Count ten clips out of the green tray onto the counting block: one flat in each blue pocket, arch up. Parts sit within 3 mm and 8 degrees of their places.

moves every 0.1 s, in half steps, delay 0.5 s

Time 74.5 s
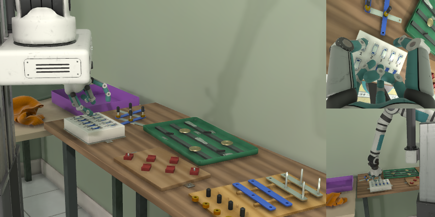C516 R443634696545588514508512401052t500440647i556482646m488483593r487518647l479493647e422487642

R608508438499542504500r500500499
R608506438499542504500
R608508438500544504500
R606508437502544505500
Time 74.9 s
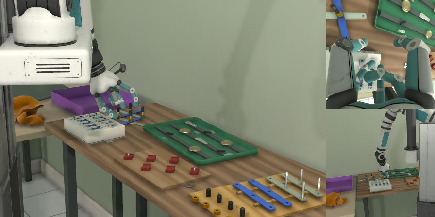C516 R467634683543590497479507403052t500440647i556482646m488483594r487518647l479493647e438485641

R606510437503544503500
R606510437503544503500
R605512434505544504500
R605510434508544503500
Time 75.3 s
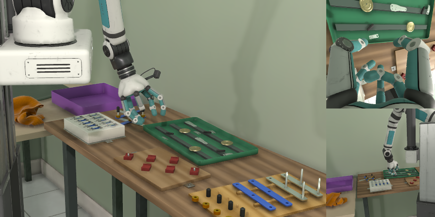C516 R490635670536592483449504414052t500440647i556482646m488483594r487518646l479493647e456486638

R605512434508544501500
R603514434508542501500
R603516436511542500500
R602516437511540500500
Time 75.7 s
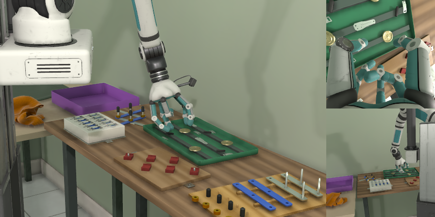C516 R513637656526593475424504435052t500440647i556482646m488483594r487518646l479493647e474489630

R585516448509532499500
R561516461507522498500
R534512476505512498500
R515508488503506497500
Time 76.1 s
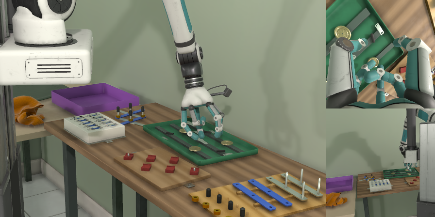C516 R535640642515595474407505463052t500440647i556482646m488483593r487518646l479493647e489495620

R503504497501502498500
hold
hold
hold
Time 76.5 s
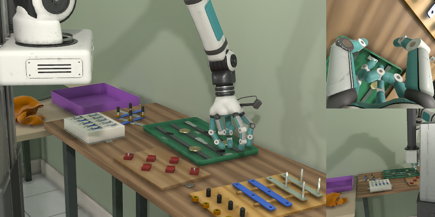C516 R552643633510597478401507484052t500440647i556482646m488483594r487518646l479493647e498500612

hold
hold
R494500498
hold
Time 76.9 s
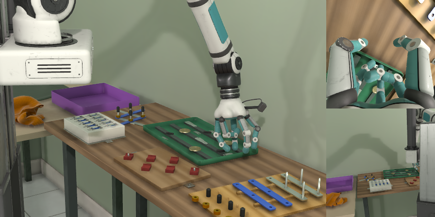C516 R553644632510597478401507486052t500440647i556482646m488483594r487518646l479493647e498500612

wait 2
Rr496505499l494498499
hold
Rr496506499l494498499
Rr495507501l492497500
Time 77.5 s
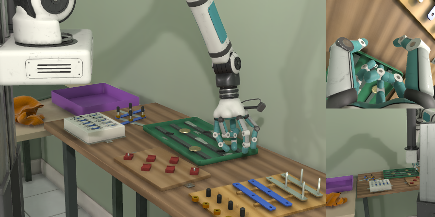C516 R552644632511597478401508486052t500440647i556482646m488483594r487518646l479493647e498500612

Rr494508501l491497501
Rr494509501l491497501
Rr494509501l490497501
Rr494509500l490497500
Rr496506500l492497500
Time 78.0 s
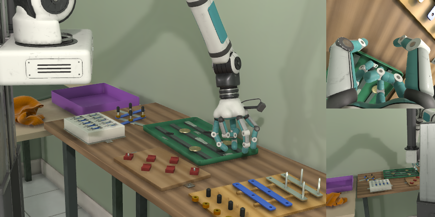C516 R552644632511597478401508486056t500440647i556482646m488483593r483523645l473491646e498500612

hold
Rl498499500
hold
R498502499
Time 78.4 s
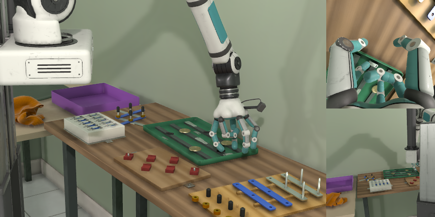C516 R552644632511597478401508486066t500440647i556482646m488483594r475535647l460487647e498500612

R498510499500502500500
R498518499
R499522497500502500500
R501518498
R499514497
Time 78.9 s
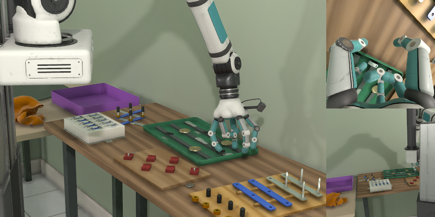C516 R552644632511597478401508486069t500440647i556482646m488483593r473538646l456485647e498500612

R499510497
hold
hold
hold
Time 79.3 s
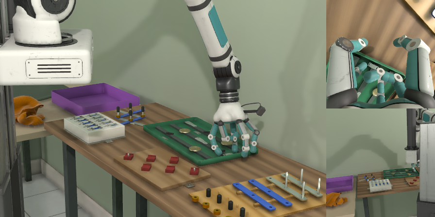C516 R553648632510597478401507487069t500440647i556482646m488483594r473538646l456485647e499504613

Rr502497500l502501501
Rl502500501
hold
Rr502497500l503500500
Rl504500500
Rr502497500l505501499
Rl505502499
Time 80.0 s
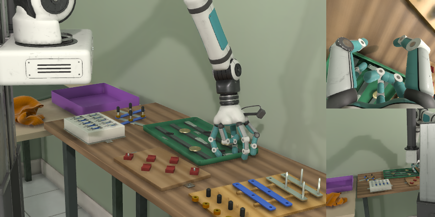C516 R553649632510597478401507487068t500440647i556482646m488483594r474537646l456486647e499505613

Rr501498500l505502499
R498500499l503501500
Rl501501500
hold
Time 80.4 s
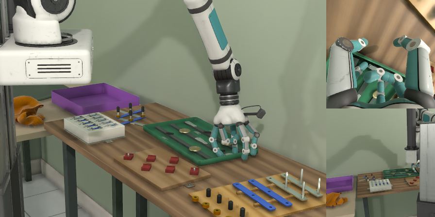C516 R553649632510597478401507487065t500440647i556482646m488483594r476533646l460486647e499505613

Rr500498500l499502500
Rr501498501l502503501
Rr500497501l501503501
Rr500497500l502503500
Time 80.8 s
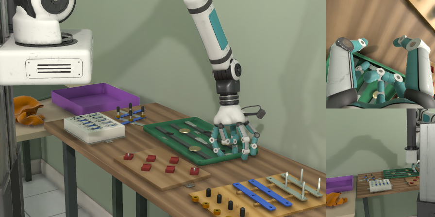C516 R553649632510597478401507487064t500440647i556482646m488483594r477532646l464487646e499505613

Rr501495499l503503499
Rr501494499l504503499
hold
Rr500495499l503503499
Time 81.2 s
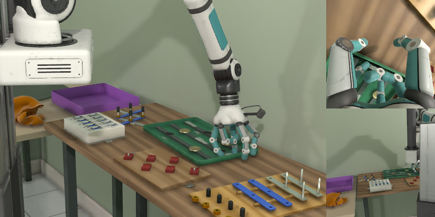C516 R553649632510597478401507487063t500440647i556482646m488483594r478532647l464488647e499505613

hold
hold
hold
R499494497
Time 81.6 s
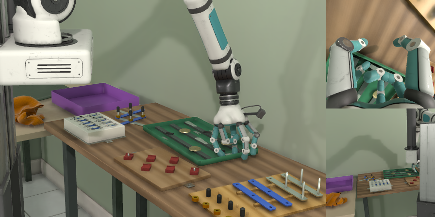C516 R553649632510597478401507487062t500440647i556482646m488483594r479530647l465488647e499505613

R499488497
R499480497
R494478498r500504500l497498500
R481482495r501505500l497496500
R463490491r501506500l498496500
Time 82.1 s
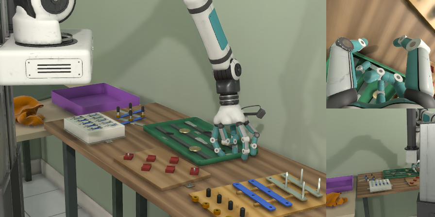C516 R553649632510597478401507487061t500440647i556482646m488483594r479528647l466489647e499504613

R442498485501500498500r499502500l499499500
R434504482r499499500l500501500
R455506488
hold
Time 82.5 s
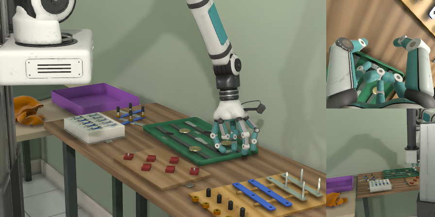C516 R551644632510597478401507487061t500440647i556482646m488483593r479529646l465489646e498500612

R499502497
hold
hold
Rr497503500l496499500
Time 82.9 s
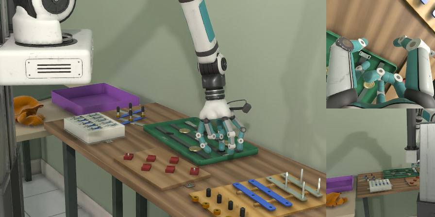C516 R540644629511597478401508487062t500440647i556482646m488483594r479531646l464488647e495495613

hold
hold
Rr498503500l496499500
Rr498504500l496499500
Rr498503500
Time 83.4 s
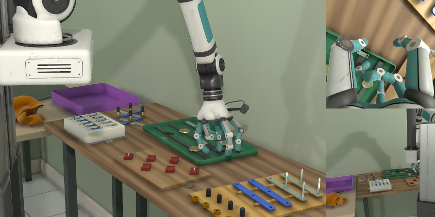C516 R540645629511597478401508487062t500440647i556482646m488483594r479530646l464488646e495495614

hold
hold
hold
R522502499502496501500
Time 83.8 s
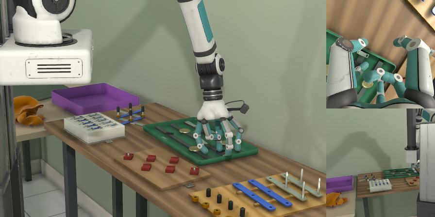C516 R540645629511597478401508487066t500440647i556482646m488483594r475534646l459487647e495495614

R546504502504492501500
R554506503505492504500
R550506503503492503500
R532506501502494501500
R515506499
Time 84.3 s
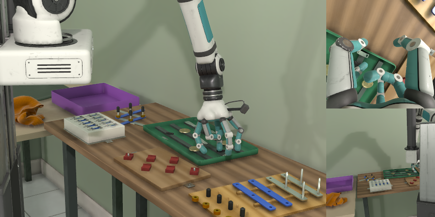C516 R542645629511597479401508486067t500440647i556482646m488483594r474536646l457486647e495495613

hold
hold
hold
hold
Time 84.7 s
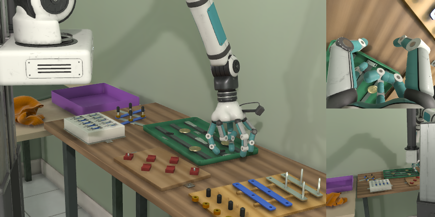C516 R551646630510598481402506481067t500440647i556482646m488483594r474536646l457486647e498499611

hold
R497508501503500499500
R496514500503500497500
R496516499
R498514499
R498510499
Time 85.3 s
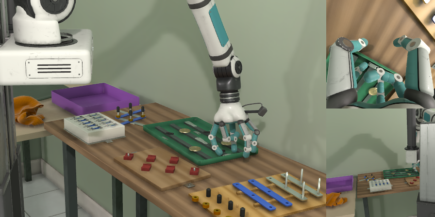C516 R552646630510598481402507481067t500440647i556482646m488483594r474536646l457486647e499501611

R498506499
R499504497
hold
Rr498500501
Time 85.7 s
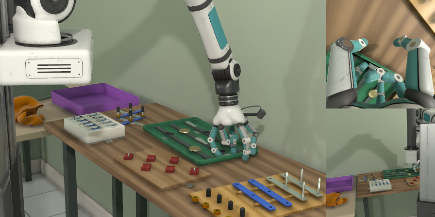C516 R552649631511598483402508481067t500440647i556482646m488483594r474536646l457486647e500503611

Rr498499501l499500501
hold
R499502497r497499501
R501502498499500502500r497500501
hold
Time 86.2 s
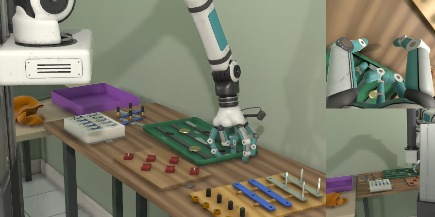C516 R552650631511598483402508481067t500440647i556482646m488483594r474536646l458486647e500503611

Rr500501500l500500499
R498502499498500499500l499499499
Rr500502499
Rl500499500
Rr499502500
Rr499500501l501500501
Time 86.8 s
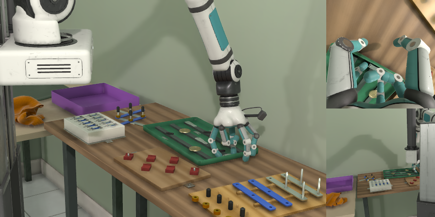C516 R552649631510598483402507481067t500440647i556482646m488483594r474536647l457487647e500503611

Rl502501501
Rr500498501
hold
R499502497r499497501l503501500
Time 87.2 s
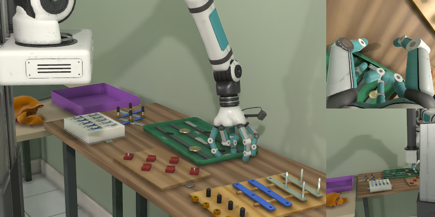C516 R552650631510598482402507481068t500440647i556482646m488483594r474537646l457486646e500503611

Rr499496500l503501500
Rl503501500
Rr500498500l503501500
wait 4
Rr500497500l498499500
hold
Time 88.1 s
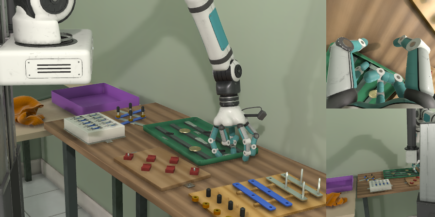C516 R552649631510598482402506481067t500440647i556482646m488483594r474535647l462488647e500503611

hold
Rl498499500
hold
hold
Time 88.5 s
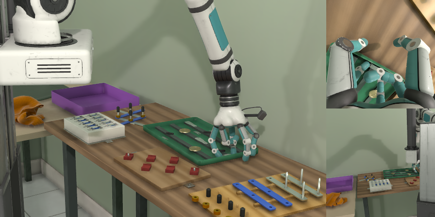C516 R552649631510598482402506481067t500440647i556482646m488483594r474535647l462488647e500503611

Rr500498500
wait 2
R499500497r500498500
hold
Rr500498500
R499500497
hold
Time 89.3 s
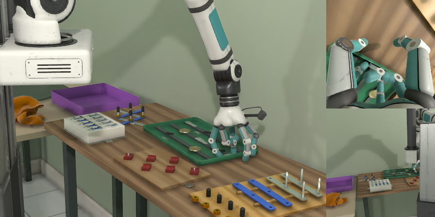C516 R552649631510598482402506481066t500440647i556482646m488483594r474534647l460486647e500503611

hold
R499500497
Rr503499500l503502500
hold
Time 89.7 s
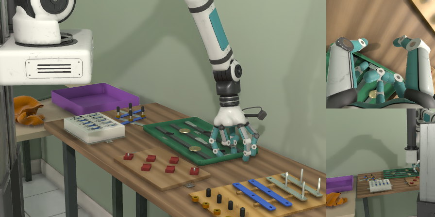C516 R552649631510598482402507481065t500440647i556482646m488483594r474532647l460486647e500503611

Rr504500499l504502499
Rr504500499l504503499
Rl504503499
Rr500499499
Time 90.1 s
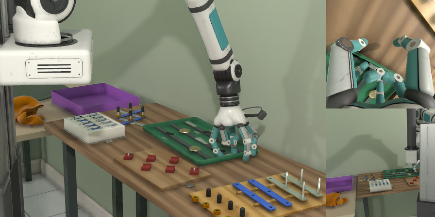C516 R552649631510598482402507481065t500440647i556482646m488483594r474531647l460486647e500503611

Rr498498500l501502500
Rr497499500l499500500
Rr496499501l497499500
hold
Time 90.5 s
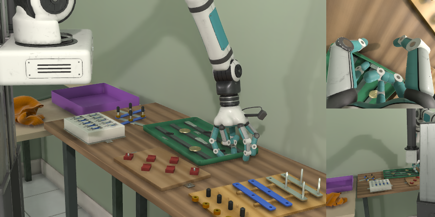C516 R552649631510598482402507481063t500440647i556482646m488483594r479532646l463488647e500503611

Rr499500500l498499500
Rr501500500l500499500
hold
Rl501500500
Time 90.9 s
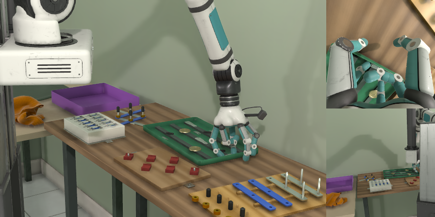C516 R552649631510598482402507481063t500440647i556482646m488483594r477531646l464489646e500503611

hold
R499498497
R499496497
R499492497
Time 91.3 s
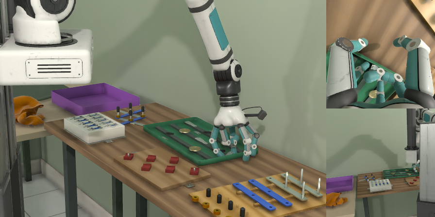C516 R552649631510598482402507481063t500440647i556482646m488483594r476531647l462488646e500503611

R498490499
R498488499
R498488499
R499492497
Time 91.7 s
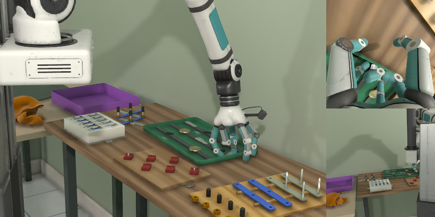C516 R553649631510598482402507481063t500440647i556482646m488483594r477531647l463488646e500503611

hold
hold
R488500491
R478500484498500499500
